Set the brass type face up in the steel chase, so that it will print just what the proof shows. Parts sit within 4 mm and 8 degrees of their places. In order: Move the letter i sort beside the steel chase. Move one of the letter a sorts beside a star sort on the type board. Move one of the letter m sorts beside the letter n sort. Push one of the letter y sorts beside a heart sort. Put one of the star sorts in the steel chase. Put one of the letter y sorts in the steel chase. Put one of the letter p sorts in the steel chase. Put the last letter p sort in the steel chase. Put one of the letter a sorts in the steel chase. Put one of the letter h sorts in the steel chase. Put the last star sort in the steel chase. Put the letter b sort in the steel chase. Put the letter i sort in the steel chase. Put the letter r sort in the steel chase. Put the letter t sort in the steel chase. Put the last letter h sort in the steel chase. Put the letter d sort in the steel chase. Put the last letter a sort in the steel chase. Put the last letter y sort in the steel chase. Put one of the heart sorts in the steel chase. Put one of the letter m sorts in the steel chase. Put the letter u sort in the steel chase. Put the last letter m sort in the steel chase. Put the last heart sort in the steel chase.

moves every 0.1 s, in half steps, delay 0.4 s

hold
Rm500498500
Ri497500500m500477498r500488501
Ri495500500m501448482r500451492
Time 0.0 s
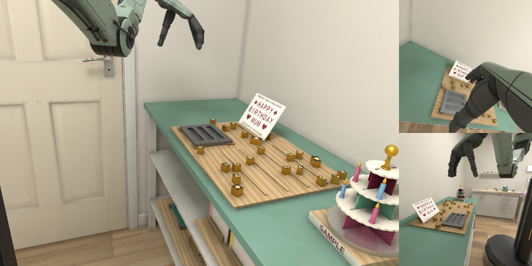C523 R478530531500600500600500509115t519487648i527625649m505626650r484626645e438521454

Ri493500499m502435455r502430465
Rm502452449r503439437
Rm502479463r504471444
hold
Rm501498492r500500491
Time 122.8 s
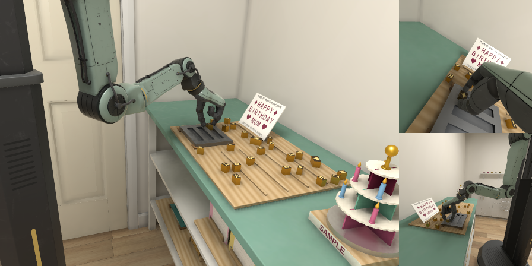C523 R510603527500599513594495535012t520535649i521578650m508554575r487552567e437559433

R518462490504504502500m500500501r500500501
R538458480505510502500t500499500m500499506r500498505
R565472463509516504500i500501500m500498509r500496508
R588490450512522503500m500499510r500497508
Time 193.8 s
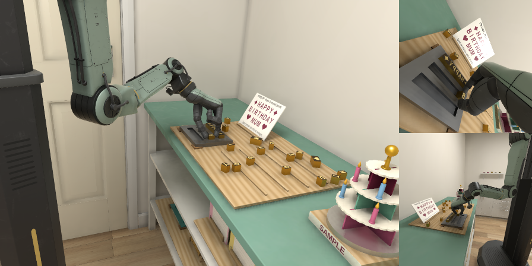C523 R511603499519591463594494535011t520535648i521576650m508555575r486551568e434559430

R547472453499490502500t500496500i499505500m500496507r500499506
R566496435499484502500t500496500m500500508r500499507
R562514440499484502500m500501506r500499506
R546524455500488500500r500499505
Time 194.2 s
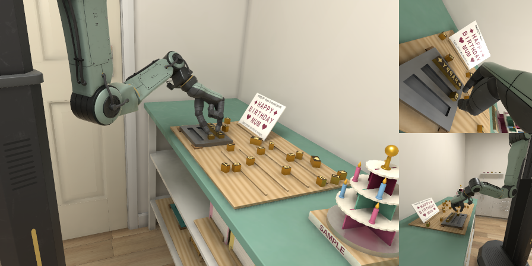C523 R514595497520591464593495537011t520535648i521577650m508553577r487550570e434559429

R526526477500492500500m500500503r500499503
R508524493m500500503
R500516500r500500501
Rm500501502
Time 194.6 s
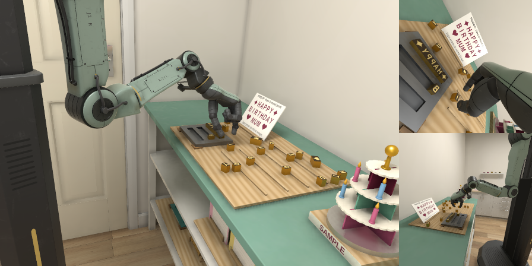C523 R527597485522591466588497547016t519531648i520582650m508552585r487549578e432560425

Rm500501502
hold
hold
R501510503i500499500
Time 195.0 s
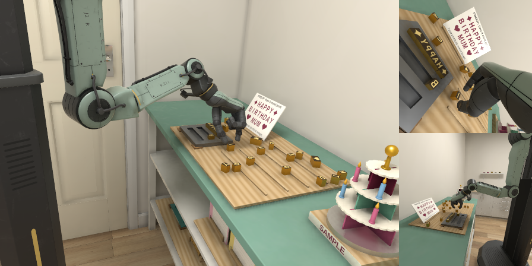C523 R528600484522591466587497548017t519531648i520582650m508552588r487549580e431560424

R501518503500502500500t500504499i500495499m500500498r500500499
R500522504t500500501i500499500m499500500r500499500
R500522504t500503500i500497500r500500501
R499516502t500503501i500497501m500500501r500500501
R500508500t500505500i501496500
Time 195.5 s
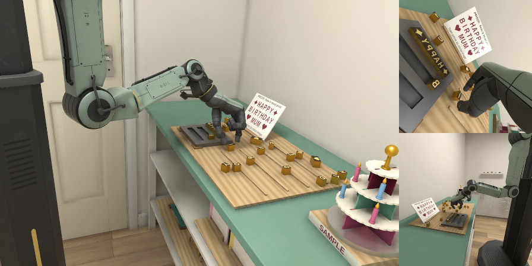C523 R528602484522591466588497548016t520531648i520580650m508552589r487549580e431560424

R498504499t500504500i501494500
Rt500505500i501494500
R500500500t500502500i500499500
Rt500504499i500497499r500500499
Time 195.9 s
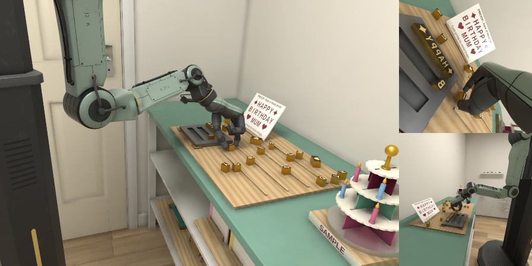C523 R528606485522591466588497548010t520535649i521577650m508552589r487548580e431560424

Rt501507497i501493497m500500497r500500497
Rt501510497i501490497m500500496r500500496
R500498500
R500488500t501510498m500500496r500500496
R499476502i502490497m500500496
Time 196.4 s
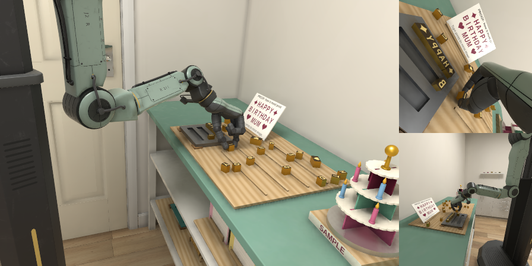C523 R528606485522591466588497548007t519537649i521575650m508552589r487548580e431560424

R497460503m500500496r500500497
R491448509501502498500m500500496r500501497
R470452533502506495500
R447466555503510493500m500500496r500501497
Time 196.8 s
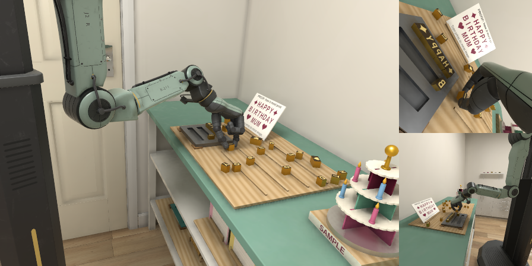C523 R528604485522591466588497548006t520538648i521574650m508553584r487548575e431560424

R433482566503512493500
R432494568504512491500i501491497m500501497r500501497
R448516553503508493500
R467536534502506496500
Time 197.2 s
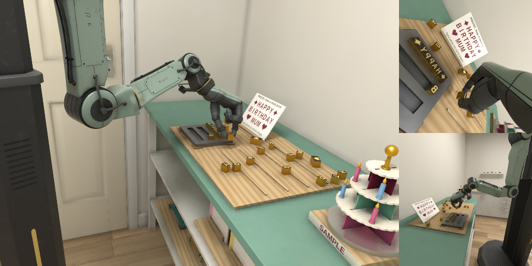C523 R523594490524591467589493545007t520538649i522574650m508553580r487549571e432560426

R485540515m500501499r500501499
R496530505
R499518502
hold
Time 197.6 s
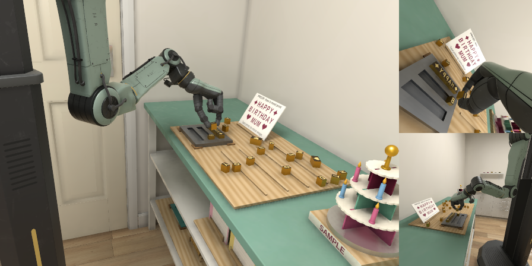C523 R510595502527590467592487538007t520538649i521574650m508554577r487550568e433559429

R500502500
R500500500
hold
hold
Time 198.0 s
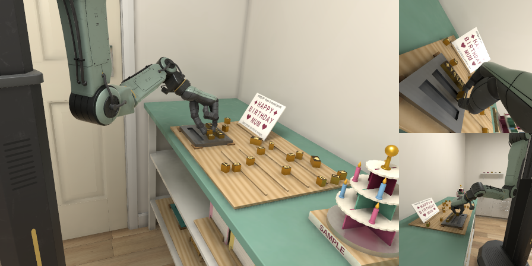C523 R509601504527590467592487537007t520538649i521574650m508555576r486551568e433559429

R503502499499504502500
R504504500499506502500
R504504502500504500500
R500504500
R496504498
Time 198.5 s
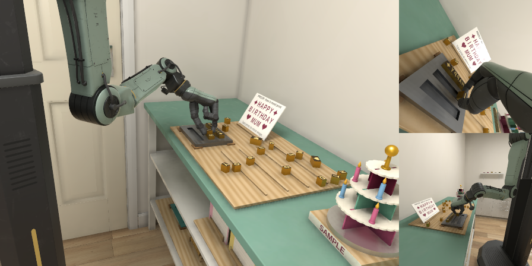C523 R509601504526591467592487537007t520538649i521574650m508555576r486551568e434559429

hold
R500502500498500504500
R502504501496500509500
R505504498496500509500
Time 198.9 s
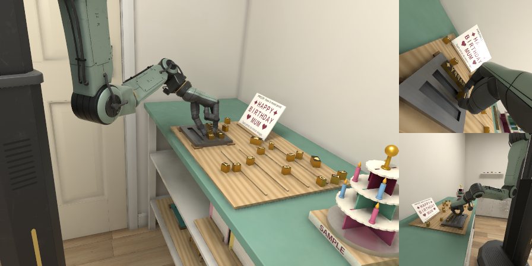C523 R509602504525591466593487534007t520538649i521574650m508555576r486551568e434559430

R506502496497500507500
hold
hold
hold
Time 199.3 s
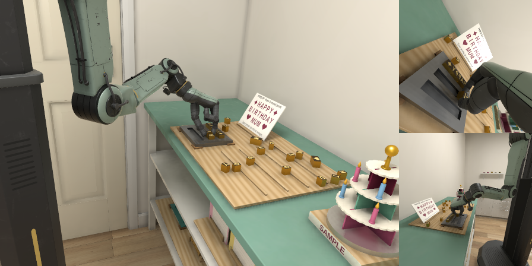C523 R509603504521591464594492534007t520538649i521574650m508555576r486551568e435559432

Rt501505499i501495499
R498500499t501500500i500499500
Rt500499500i500501500
hold
Rt500499500i500501500
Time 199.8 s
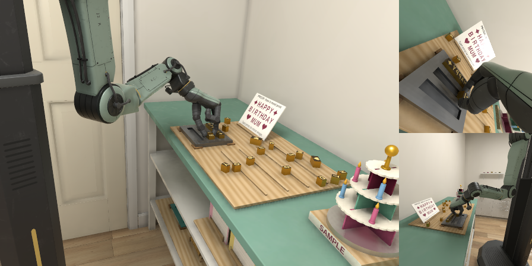C523 R510603503519591463594494534008t520538649i521574650m508555576r486551568e435559432

Rt500499500i500501500
Rt500498500
hold
Ri500501500
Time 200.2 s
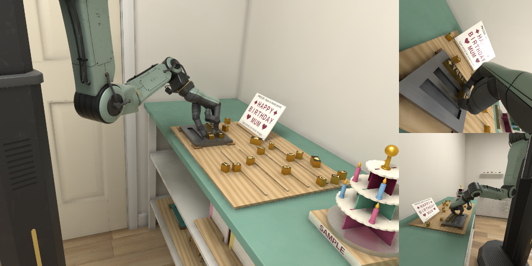C523 R509603503519591463594494534010t520536649i521576650m508555576r486551568e435559432

R498498499i499501499
hold
hold
hold
hold
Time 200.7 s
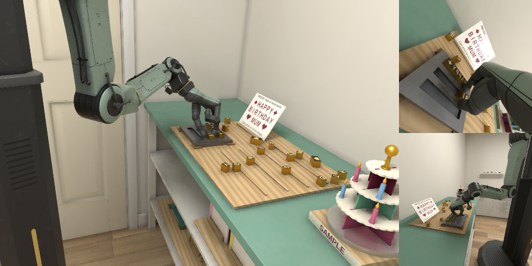C523 R509603503519591463594494534012t520535649i521577650m508555576r486551568e435559432

R500488500i500499501
R501476498502502501500
R509464489504510502500m500500502r500499502
R520458476505520502500t500499500i500501500m500498505r500499506
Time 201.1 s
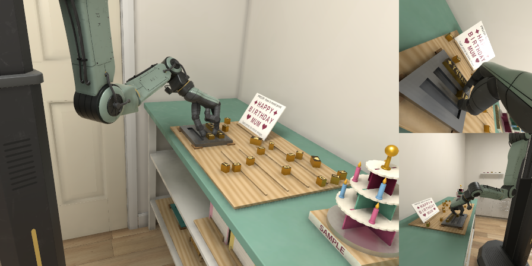C523 R509603503519591463594494534013t520534649i521578649m508555576r486551568e435559432

R535468456510536502500m500498509r500497508
R545484439514550502500m500499505r500498508
R548494432517556501500m500498505r500499506
R548498432518556499500m500499504r500500504
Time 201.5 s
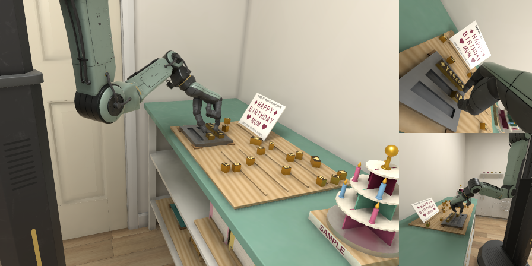C523 R511596500515592465596494527012t520534649i521577650m508554578r487550570e436559433

R548500432517556497500m500499504
R548502432517556497500
R546502431516556494500m499501502
R545502430515556491500m499501502
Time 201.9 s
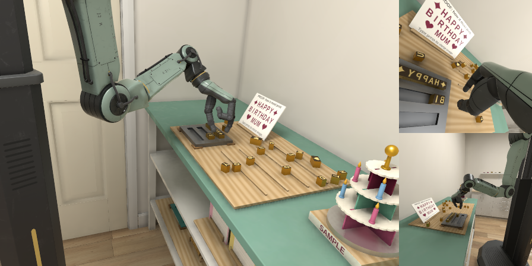C523 R521594487501597474599495486012t520534649i521579650m508551585r487548579e439559435

R544504432514556489500
R543506434512556488500m500501502
R535514446509546491500
R528524462506532492500
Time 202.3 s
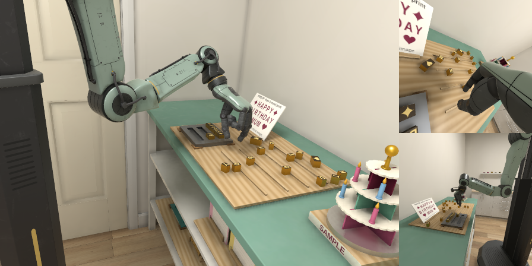C523 R531594472496599488584497446012t520534649i521579650m508552588r487548579e443558435

R515524481502518495500
R507518494499508497500
R502510501
hold
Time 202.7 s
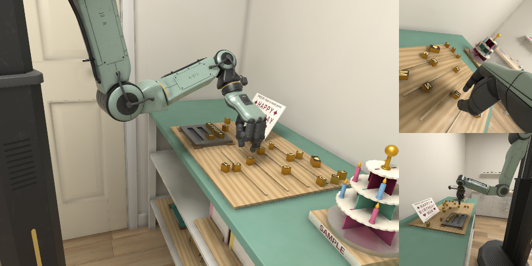C523 R539598461501600497560497420013t520534649i521579650m508553590r487548579e448558436

R500500500
hold
hold
hold
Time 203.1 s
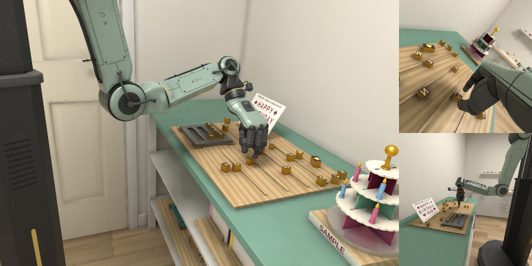C523 R540600460502600497557496418013t520534649i521579650m508553590r487548579e448558436

R504508502t500501500i500499500
R507518503t500502500i500498500
R505522502t500503499i500497499m500500499
R504522502t501507498i501493498m500500497r500500498
R502516501t500502500i500497500m500499500r500500501
R501508503t500502501i500498501m500500501r500500501
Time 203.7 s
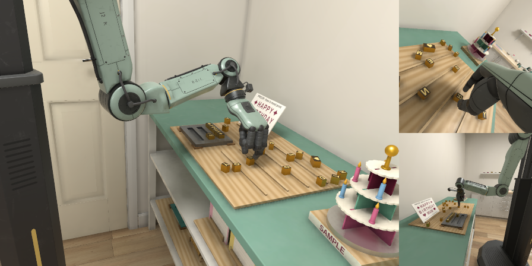C523 R541602460502600497557496418012t520534649i521578650m508553590r487548579e449557437

hold
R500502500t499503500i500496500
Rt500505500i501495500
R500500500i501495500
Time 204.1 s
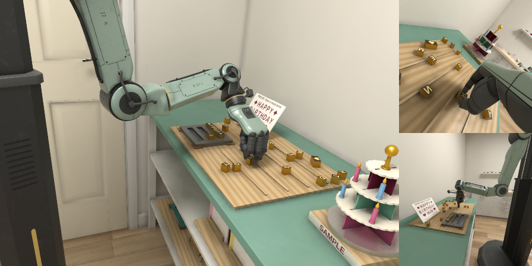C523 R542606460502600497557496418006t520538648i521574650m508552589r487548580e449557437

Rt500502499i500498499
Rt501506498i501494498m500500498r500500498
R500498500t501510496i501490496m500499496r500500496
R500488500t501510497
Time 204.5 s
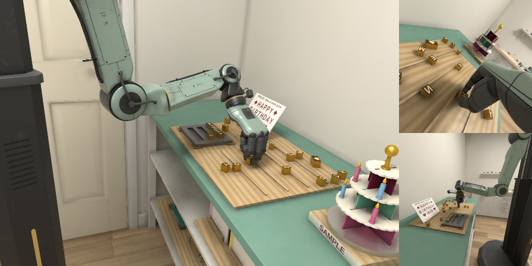C523 R542606461502600497557496418003t520540649i521572651m508553590r487548580e449557437

R499474502500496500500t501510497m500500496r500500496
R494458508500484500500m500500496r500500497
R486450518500472500500m500500496r500500497
R479458528499454502500m500500496r500501497
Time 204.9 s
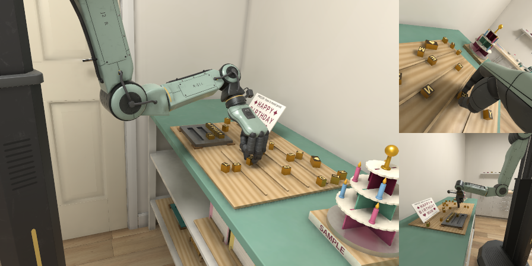C523 R542605461502600497557496418001t520541648i521571650m508552586r487549577e449557437

R475474537499438502500
R473486541497434501500m500500496r500501497
R470492542497434501500
R470496542500432500500m500500497r500501497
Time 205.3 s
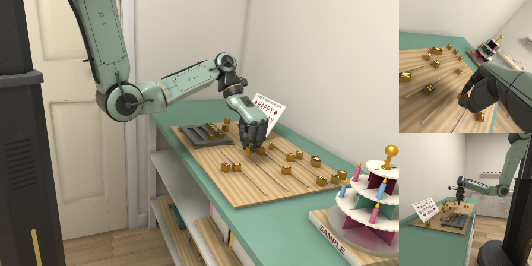C523 R539596464502600497574497433002t520541648i521571650m508552582r487549573e444558434

R472500542500432500500m500501497
R472500542500432500500
R470498542500432500500m500501498r500501498
R471500540500432500500
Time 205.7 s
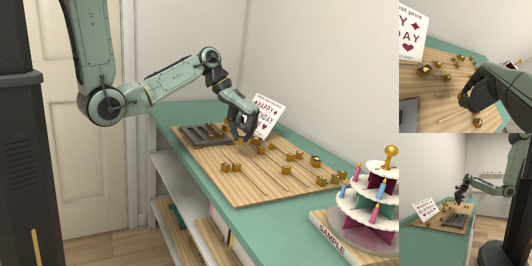C523 R533593474503600496598496478002t520541648i521571650m508552578r487550570e435559427

R471500540500434500500
R470500542500434500500
R472500542500432500500
R472498542500432500500
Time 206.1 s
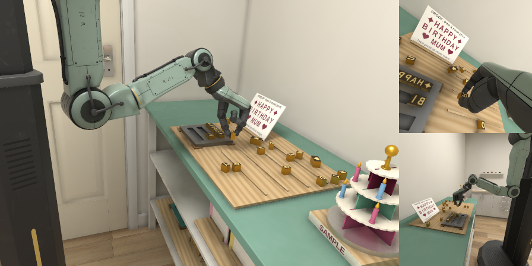C523 R526593483505600496595496530002t520541648i521571650m508554575r486551567e429559423

R471498540500432500500
R471500540500432500500
R470500542500432500500
R470500542500432500500
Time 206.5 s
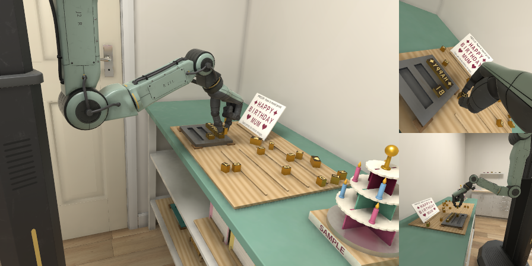C523 R520593492508600498568496573002t520541648i521571650m508554575r486551567e429559423

R471500540500432500500
R471504540500432500500
R473508541502434501500
R475518535502444501500
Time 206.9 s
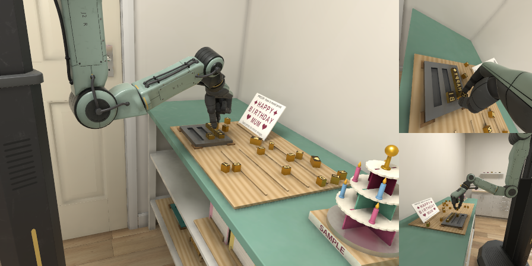C523 R513592501510600501522497597002t520541648i521571650m508554575r486551567e435559427

R481528527500454500500
R489532515499472502500
R495530506
R499520502
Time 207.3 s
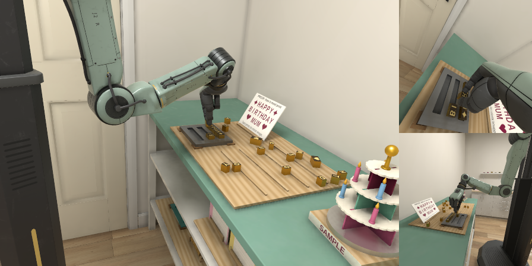C523 R508594509510599506479496598002t520541648i521571650m508554575r486551567e442559432

R501510498
R501502498
hold
hold
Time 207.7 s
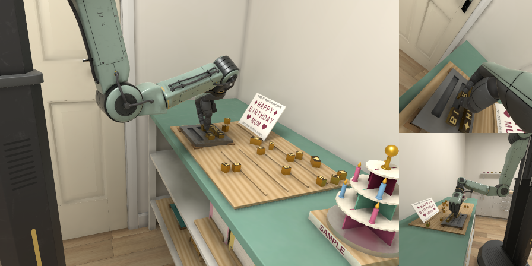C523 R505601512508599507462497593002t520541648i521571650m508554575r486551567e446558435

R503502497503504499500
R505506494505510498500
R504506495503508497500
R500506500502502496500
R497504501
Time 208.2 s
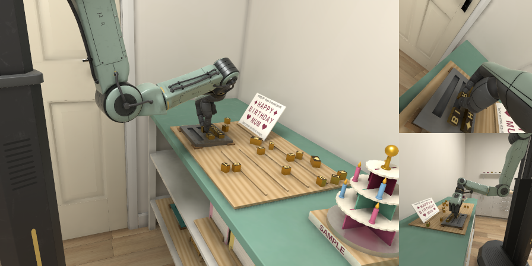C523 R506601512508599507463496593002t520541648i521571650m508554575r486551567e446558434

R496502498500500500500
R500502500498500505500
R502504501496500509500
R504502502498500510500t502510497
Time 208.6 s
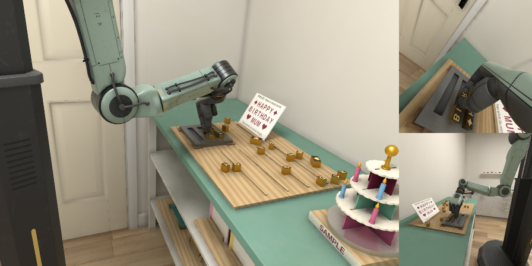C523 R506603511510599509467495594002t520541648i521571650m508554575r486551567e444558433

R504502502499500508500
R502500501498500504500
hold
hold
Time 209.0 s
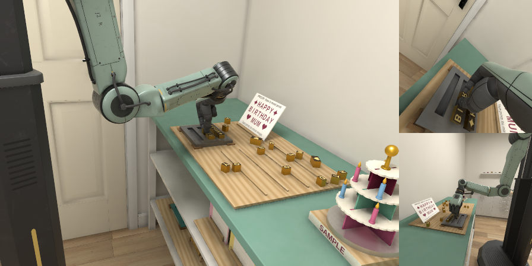C523 R506603511506600507467495594002t520541648i521571650m508554575r486551567e446558434

R500500500
Rt501507498i501493498
Rt500502499i500498499
Rt500499500i500501500
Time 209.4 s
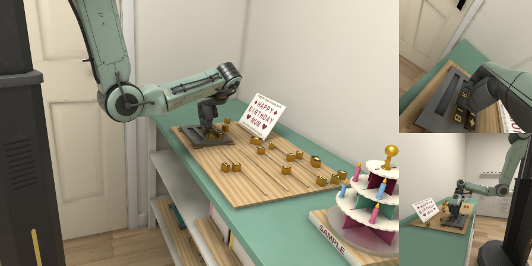C523 R506604511503600506467495594002t520541648i521571650m508554575r486551567e447558435

hold
Rt500499500i500501500
Ri500501500
Rt500499500
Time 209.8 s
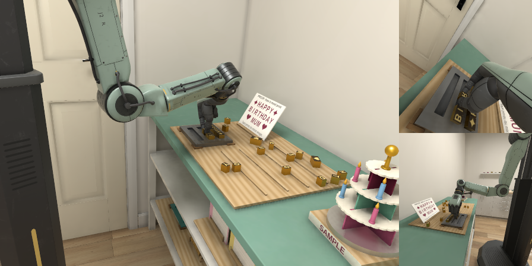C523 R506604511503600506467495594004t520540648i521572650m508554575r486551567e447558435

Ri500501500
hold
Rm500500501r500500501
R501498498
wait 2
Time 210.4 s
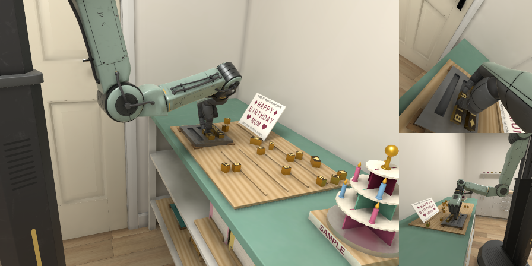C523 R506604511503600506467495594006t520538648i521574650m508554575r486551567e447558435

hold
R500488500
R503474497500502500500
R518464484501514498500m500500502r500499502
R538462469501528498500t500498500i499502500m500497505r500498506
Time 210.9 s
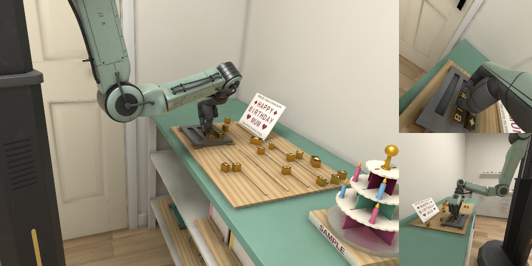C523 R506603511503600506467495594006t520539648i521574650m508554576r486551568e447558435

R562472449500546496500t500494500i499506500m500499508r500497508
R582484434498560495500m500500505r500498508
R587494427499566493500m500500503r500499506
R590498426499566493500m500500503
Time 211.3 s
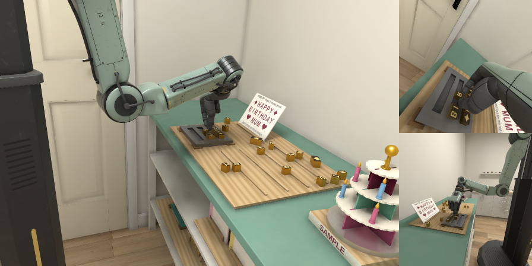C523 R511596508505600507478495597006t520538648i521574650m508553578r487550570e447558434

R592500427497566492500
R592502427495566491500m500500503r500500501
R592502427494566493500m500500503
R592502427494568493500
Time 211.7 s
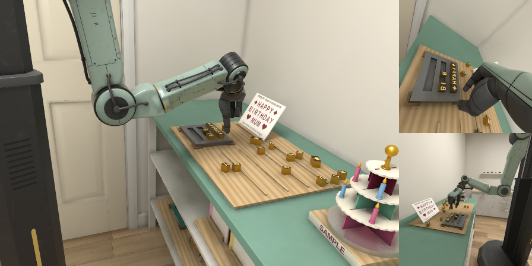C523 R530594492511599502525495597014t520533648i520580650m508552584r487548579e444559430

R593502430493568492500m500501503
R594502428492566494500
R596500429491566496500
R596500429491568496500
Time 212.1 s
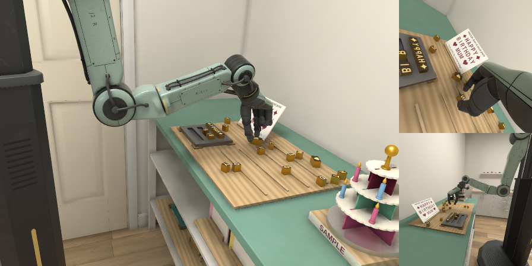C523 R551594476513599493569496572014t519533648i520580650m508552588r487548580e446558429

R596500429491568496500
R594502428490566498500
R586502436492560499500
R578504443492554499500
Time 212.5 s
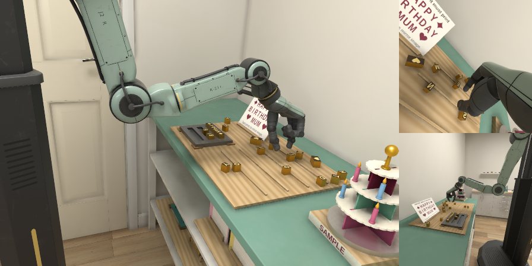C523 R571595459509598482596497529015t519533648i520580650m508553590r487548580e458556433

R571508449492548499500
R560516459494540499500
R544520471496528500500
R524518486496516498500
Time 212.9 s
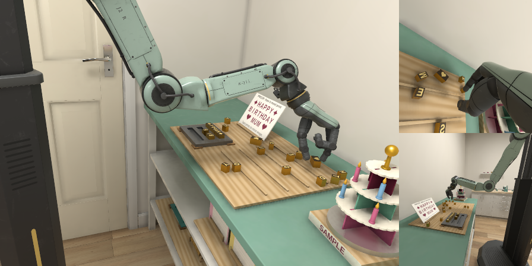C523 R590595445498597475599497483015t520533648i520580650m508553590r487548580e478548437

R508514497498506499500
R502508501
hold
hold
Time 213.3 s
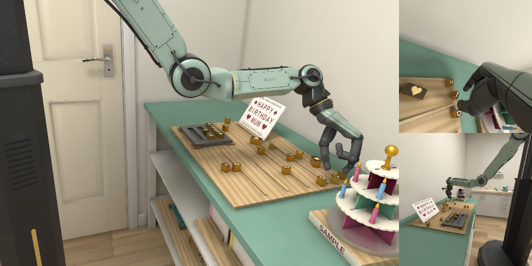C523 R600599438492596474593497462015t519533648i520580650m508553590r487548580e490540439

R500510504
R502520510i500499500
R502524510t500502500i500497499m499500499
R502524505t501506499i501493498m500500497r500501497
